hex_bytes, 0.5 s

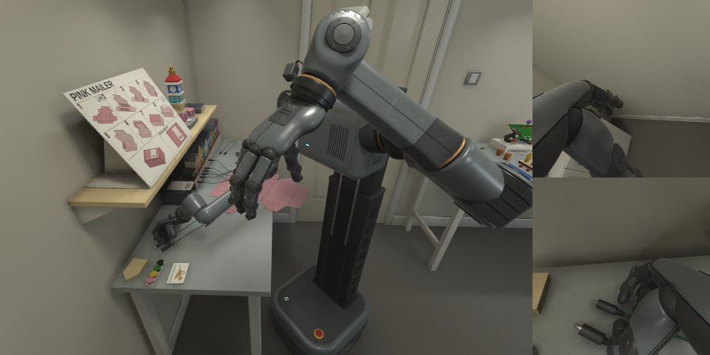R -407 745 745, -21 88 -42, -83 6 55, 11, tips 18 28 107, 26 65 109, 6 44 75, -13 40 66. L 5 220 343, 0 100 0, 79 0 61, 96, tips 17 13 122, 29 -106 123, 6 -107 125, -18 -107 121. Base. Camera 743, 0 51 86, 100 0 0

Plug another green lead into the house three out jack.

8837F57EE800800800DD77F27F480880380F7FE8008008008027F780F800800800800800800000800800800800800800800800800800800800800800800
